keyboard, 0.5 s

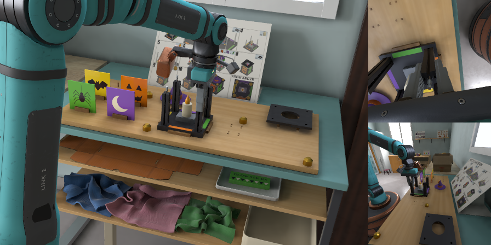R 81 493 1124, 0 100 0, -28 0 -96, 19. Camera 607, 3 44 90, 100 -7 0

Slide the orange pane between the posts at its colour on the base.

> r23 w1 z11
